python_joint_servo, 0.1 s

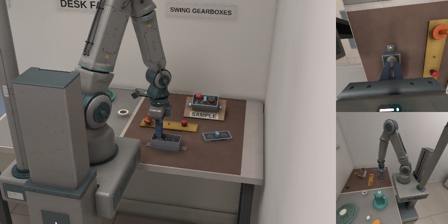R joints 24 21 -8 145 14 13 43, 307 -156 62, 1 0 -100, 100 3 1, 11. Torso joints 526. Base. Camera -950 -481 856, 85 20 -48, 23 -97 0
arm.servo_j([0.427, 0.372, -0.146, 2.539, 0.237, 0.230, 0.751])
arm.gripper.move(0.011)
torso.move(0.526)
base.move(0.000, 0.000, 0.000)

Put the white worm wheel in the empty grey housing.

arm.servo_j([0.446, 0.395, -0.124, 2.539, 0.250, 0.205, 0.739])
arm.gripper.move(0.000)
